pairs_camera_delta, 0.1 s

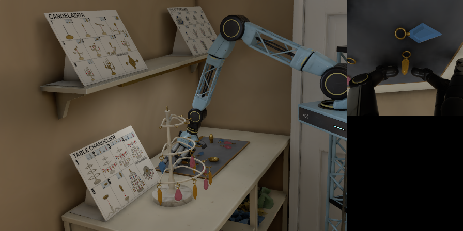R 46 240 2082, -26 89 38, -58 17 -80, 29, tips 0 -27 158, 30 124 157, 0 25 160, -30 124 157. Base. Camera 788, -5 -97 -26

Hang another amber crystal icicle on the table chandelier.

position x=+1 y=+8 z=+2 rotation rx=+0.0 ry=+0.0 rz=+0.0 grip=-2 thumb thumb_x=+0 thumb_y=+1 thumb_z=-1 index index_x=+0 index_y=-2 index_z=+1 middle middle_x=+0 middle_y=-4 middle_z=-2 ring ring_x=+0 ring_y=-2 ring_z=+2 | base forward=+0 left=+0 turn_left=+0.0
